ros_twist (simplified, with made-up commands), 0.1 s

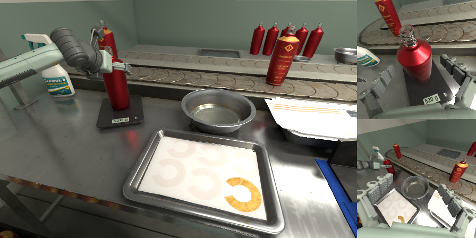R 548 -169 406, 68 62 -39, 56 -78 -27, 116. L 673 387 169, 82 22 -53, 27 -96 0, 116. Camera 154 20 387, 79 19 -58, 23 -97 0

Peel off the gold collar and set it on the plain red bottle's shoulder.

right_twist: {linear: {x: 0.000, y: 0.000, z: 0.000}, angular: {x: 0.00, y: 0.00, z: 0.00}}
right_gripper: {position: 0.116}
left_twist: {linear: {x: -0.181, y: -0.045, z: 0.072}, angular: {x: 0.00, y: 0.05, z: 0.01}}
left_gripper: {position: 0.116}
